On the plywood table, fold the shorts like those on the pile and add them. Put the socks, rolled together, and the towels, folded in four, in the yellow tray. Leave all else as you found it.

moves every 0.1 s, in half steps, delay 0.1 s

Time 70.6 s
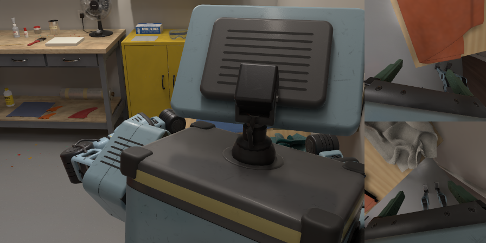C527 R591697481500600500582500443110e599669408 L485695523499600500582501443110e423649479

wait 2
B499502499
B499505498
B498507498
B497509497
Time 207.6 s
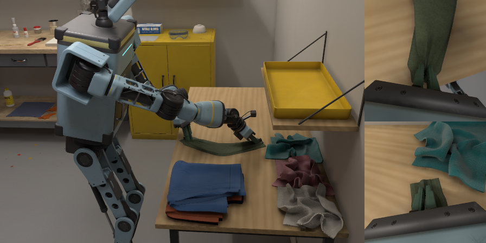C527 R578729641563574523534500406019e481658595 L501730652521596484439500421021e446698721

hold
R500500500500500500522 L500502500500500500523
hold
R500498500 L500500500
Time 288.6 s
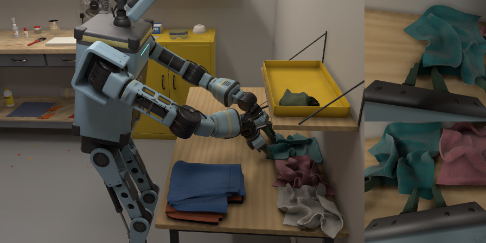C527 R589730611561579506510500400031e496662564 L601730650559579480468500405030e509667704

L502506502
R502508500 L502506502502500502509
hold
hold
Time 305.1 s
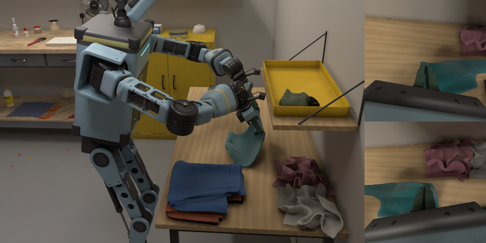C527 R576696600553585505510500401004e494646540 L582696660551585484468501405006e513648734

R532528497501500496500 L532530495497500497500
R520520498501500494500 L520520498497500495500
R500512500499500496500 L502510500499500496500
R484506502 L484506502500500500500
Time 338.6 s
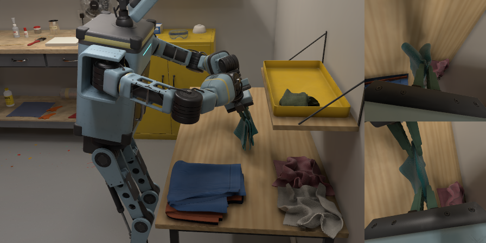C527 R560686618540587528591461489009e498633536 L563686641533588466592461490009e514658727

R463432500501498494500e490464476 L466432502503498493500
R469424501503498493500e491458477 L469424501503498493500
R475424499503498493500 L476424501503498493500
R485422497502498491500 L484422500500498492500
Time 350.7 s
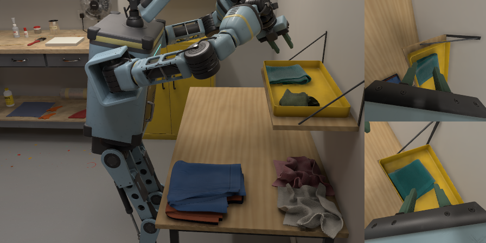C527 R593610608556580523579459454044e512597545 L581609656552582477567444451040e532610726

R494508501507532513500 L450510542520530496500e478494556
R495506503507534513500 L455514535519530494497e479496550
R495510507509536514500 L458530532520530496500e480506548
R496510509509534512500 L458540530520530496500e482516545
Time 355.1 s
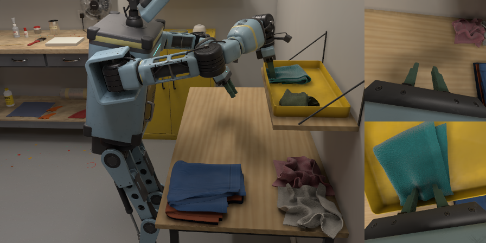C527 R586641618524597497489500401036e520605566 L555680665550585483468500405033e519639750

hold
R500510500500500500492
hold
hold
hold
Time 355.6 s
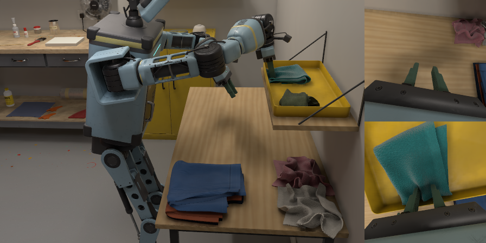C527 R586641618525597497489500401029e520605566 L555680665550585483468500405033e519639750

R500510500500500502490
hold
hold
hold
R502510502500500502490
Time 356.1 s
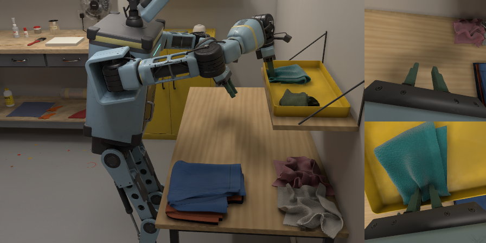C527 R586641618525597498489500401022e520605566 L555680665550585483468500405033e519639750

R502510502500500502490
R500510500500500500491
R500510500500500500491
R502510502498500502492
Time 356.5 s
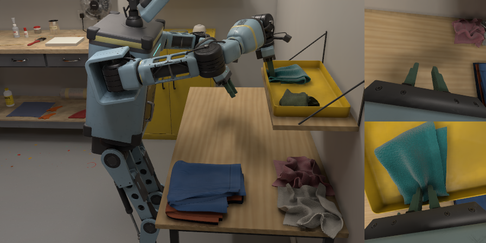C527 R586641618525597498489500401015e520605565 L555680665550585483468500405033e519639750

R502510502498500502492
R502510502500500502493
R502510500
hold
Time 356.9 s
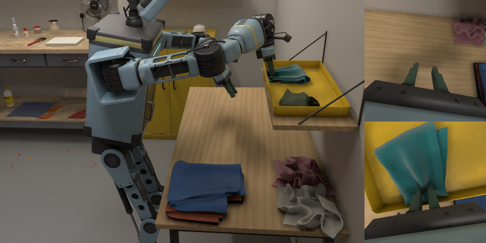C527 R586641618524597497489500401014e520605566 L555680665550585483468500405033e519639750

R502510500500500500500
hold
hold
R504500499500500500500
R508490500
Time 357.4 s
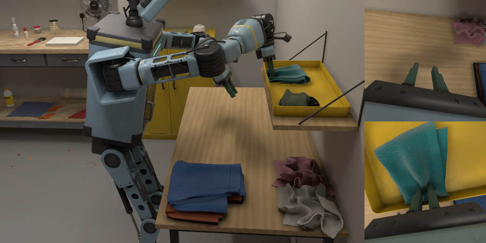C527 R586641618524597497489500401014e520605566 L555680665550585483468500405033e519639750

R510484500500500498500
R512478499
R514478497499500496500
R516484498499500496500
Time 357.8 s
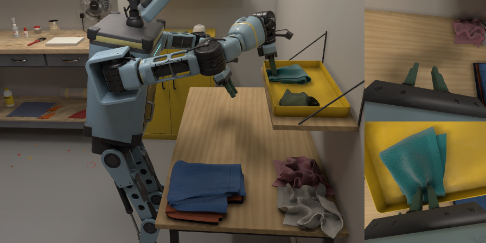C527 R588637618525597497489500401013e520603568 L555679665550585483468500405033e519639750

R518490498499500494500
R516492498
hold
R502498500502502498500
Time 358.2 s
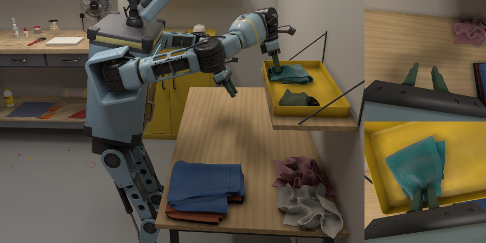C527 R591634617528596497489500401013e519602570 L555679665550585483468500405033e519639750

hold
R500502500500500500500
hold
hold
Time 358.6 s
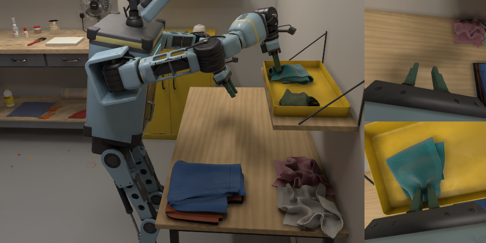C527 R591634617529596497489500401013e519602570 L555679665550585483468500405033e519639750

hold
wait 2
R502502500
hold
R500502500
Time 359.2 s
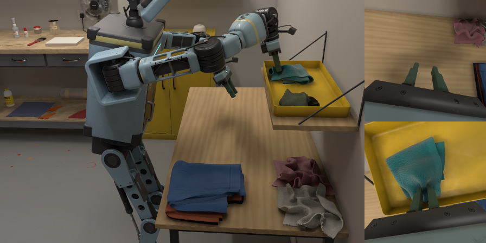C527 R592635617529596497489500401013e519602570 L555680665550585483468500405033e519639750

hold
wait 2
R506504499500500502500
R510506500501500506500
R511510502502500508500
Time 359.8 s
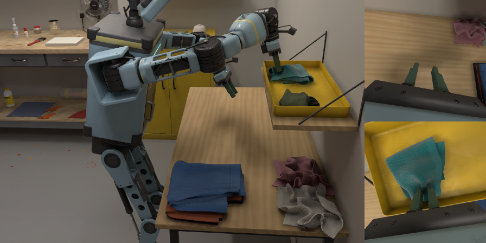C527 R592635617528596497489500401013e520602572 L555680665550585483468500405033e519639750

R509512502499500506500
R506516501
R504520499
R503520497
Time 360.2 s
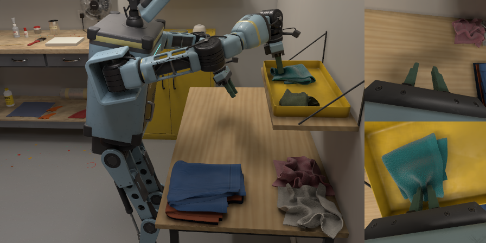C527 R594638618524597497489500401013e520604575 L555680665550585483468500405033e519639750

R502518498
hold
R500508500
hold
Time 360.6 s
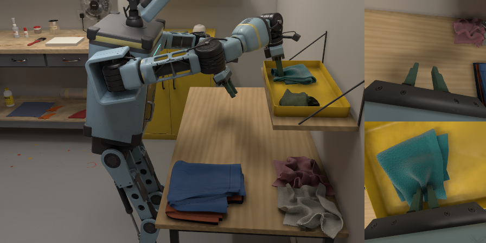C527 R594640617525597497489500401013e520605574 L555680665550585483468500405033e519639750

R500506500500500502500
hold
hold
R500506500500500500510
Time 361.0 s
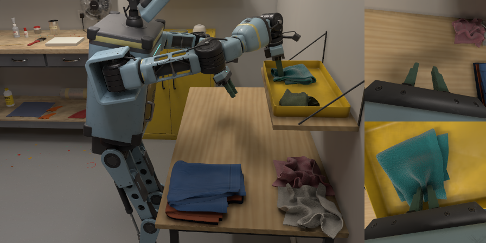C527 R594640617524597497489500401013e520605574 L555680665550585483468500405033e519639750

hold
R502506500500500502507
hold
R500502500500500500514
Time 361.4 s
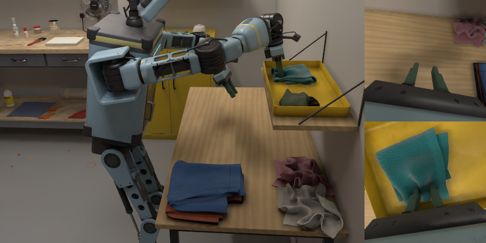C527 R594640617524597497489500401026e520605574 L555680665550585483468500405033e519639750

hold
hold
hold
R502502502500500500513
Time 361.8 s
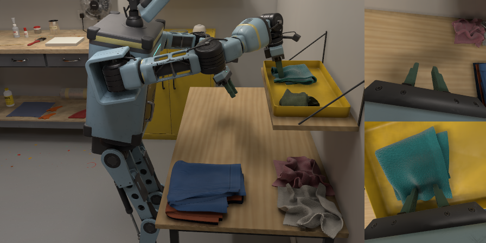C527 R594640617524597497489500401039e520605574 L555680665550585483468500405033e519639750

hold
hold
hold
R500502500500500500514
hold
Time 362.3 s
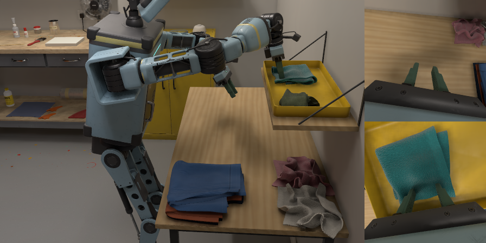C527 R594640617524597497489500401058e520605574 L555680665550585483468500405033e519639750

hold
hold
R500502500500500502503
R500498500
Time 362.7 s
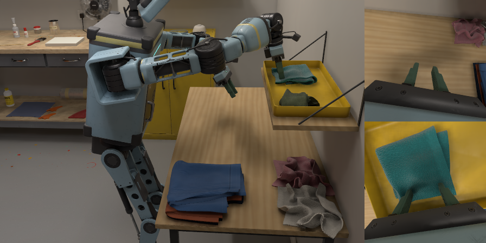C527 R594640617524597497489500401068e520605574 L555680665550585483468500405033e519639750

R500490500500500500500
R498482500
R496472501500500498497
R490460500499498496500e493474489
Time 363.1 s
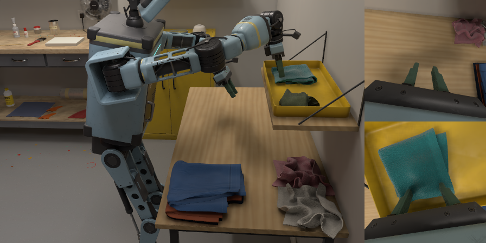C527 R594636617524597497489500401065e520603575 L555680665550585483468500405033e519639750

R481450498501494494500e490468474
R472438494500494492500
R466432495500494490495
R468442495498494492500
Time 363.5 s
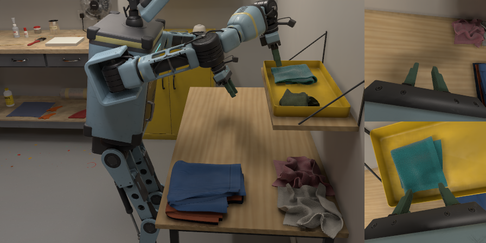C527 R588624617531595498493500400060e518596568 L555679665550585483468500405033e519638750

R474452496498494492500
R485474499
hold
hold
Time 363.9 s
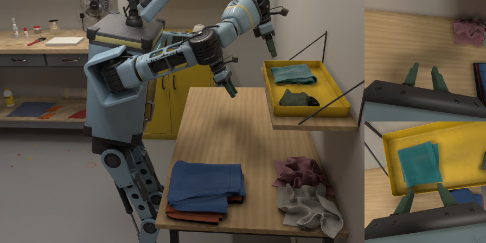C527 R584617616534594498496500400060e516593565 L555680665550585483468500405033e519638750

hold
R477502499502498498496
R450504497501496496492 L500500498
R431510493501496494500e485504436 L501502496
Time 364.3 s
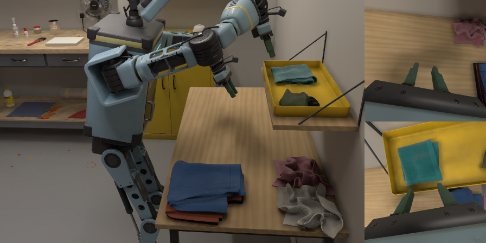C527 R580618616536593499497500400060e515594560 L555680665550585483468500405033e519638750

R420514492501496494489e483504436 L501502496
R416518492499494496500e484508440 L501504496
R421522493500494498496e484510448 L503504495
R433526493500496498500 L505504493
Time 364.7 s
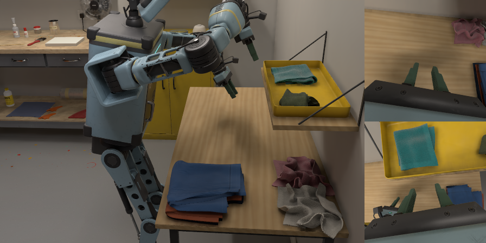C527 R562622614540592500501500400045e512596547 L555681664550585483468500405033e520639749

R447526492501496496500 L505502493
R463542492501496496500 L503508493
R475552491501496496496 L504506491
R482568492499494496500 L506506490
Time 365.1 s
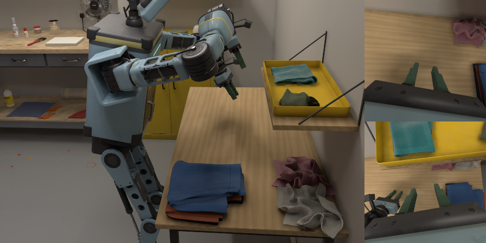C527 R553630613544590502504501400041e510600539 L556681662550585483468500405033e520640747

R486584491499494496497 L506508490
R488596492501496496500 L508512490500500498500
R488602494501496496500e495550477 L511516487
R492602494499496496500 L515522484500500498500
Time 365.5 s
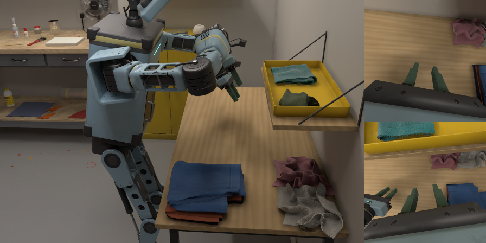C527 R551650611546589504508500400038e509611534 L558684660551584483468500405033e521641745

R496598493499496496497 L518528481500500498500
R503600493 L522534479500500498500
R508602492500498498500 L524536478500500498500
R517606492e495554495 L526538478499500496500e507514478
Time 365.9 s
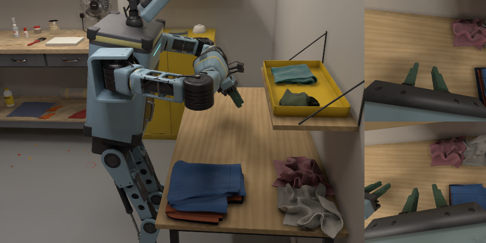C527 R551671609548588504510500400035e508623531 L563691655552584483468500405033e523645740

R523608493e496552499 L526538478
R525602492e497552503 L524534480
R525594492500500500497e495548505 L521532483498500498500
R521576493e495538505 L515526486497500497500
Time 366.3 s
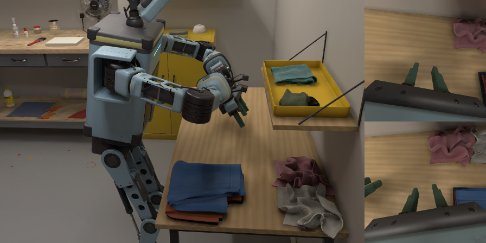C527 R556694608548588504510500400032e507634532 L568698651553583482468500405033e524649735

R516554496e497526505 L512518489
R508530498 L505512495
hold
hold
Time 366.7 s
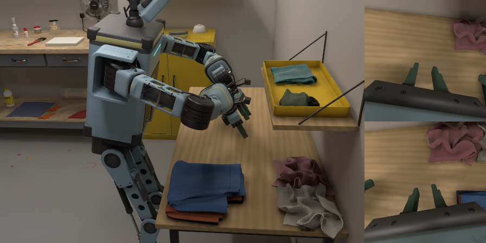C527 R558701607548587504510500400032e507638533 L570701649554582482468500405033e524650734

hold
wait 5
R502498500
hold
R500500500
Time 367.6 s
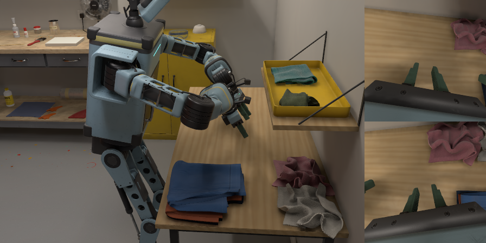C527 R558701607548587505510500400032e507638533 L569701650554582482468500405033e524650734

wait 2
B500497500
B500491500
B500485500
B499479500
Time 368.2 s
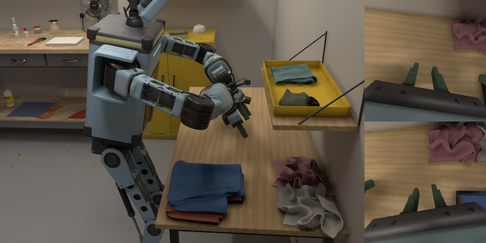C527 R558701605548587504510499400032e507638530 L569701648554582481468499405033e524650731

B499474500
B499470500
B499467501
B499466501
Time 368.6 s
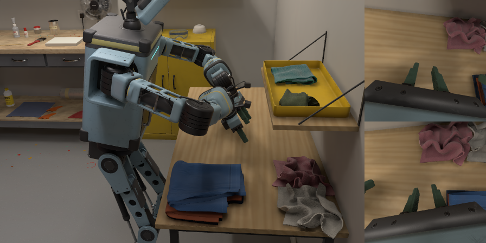C527 R556701594548587504510500400032e505638517 L567701636554582482468500405033e522650718

B499465500
B500465500
B500467500
B499469500
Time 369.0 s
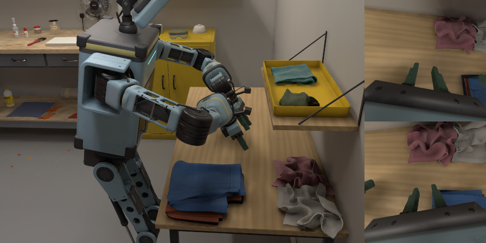C527 R554701578548587505510500400032e503638503 L565701621554582482469500405033e520650704

B499473500
B499478501
B500483500
B500489500
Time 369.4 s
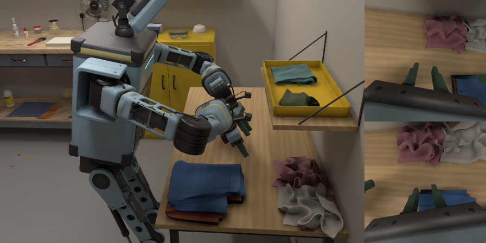C527 R553701567548587505510500401032e502638492 L564701610554582482469500405033e518650694

B500495500
hold
hold
hold
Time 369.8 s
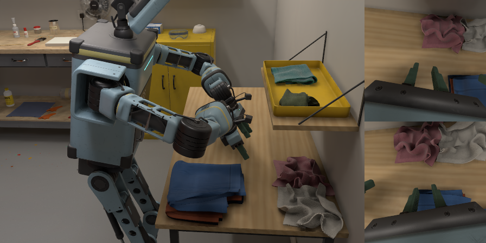C527 R553701566548587505510500401032e501638491 L564701608554582482469500405033e518650692

hold
hold
hold
hold
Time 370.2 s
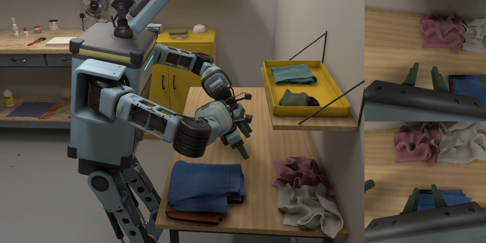C527 R553701566548587505510500400032e501638491 L564701608554582482469500405033e518650692

R518514496 L520514496
R537528494 L541528489
R555542490 L558542483
R565548489 L567548481
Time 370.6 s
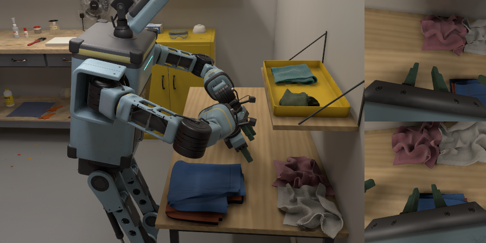C527 R560706564548587505510500400032e502640493 L571706606554582482469500405033e519652688

R569552488 L572550482
R567550489e511516532 L570548482e511510450
R555540490 L558538485
R539528491 L542528488
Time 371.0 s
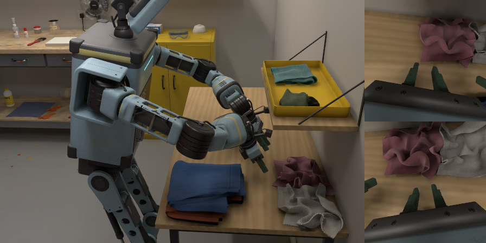C527 R574717562548588505510500400032e504644500 L586716602554582482469500405033e521655678

R520516496 L521514493
L505504497
hold
hold
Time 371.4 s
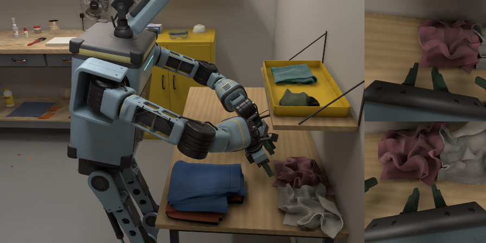C527 R576719562548587505510500401032e505645501 L589718601554582482469500405033e521655675

R515518494500510500500 L507518496
R528534489500518500497 L517534492
R534544488500520502500 L520542489
R534538488500520500500 L523538491
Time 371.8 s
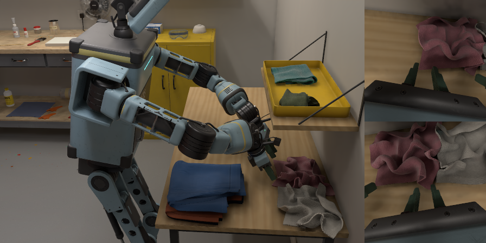C527 R581725560548588500500500400029e506649507 L591724600554582482469500405033e521658671

R527532492 L519532492
R518524496 L515524494
R512516497 L512516497
R508512500 L508512498
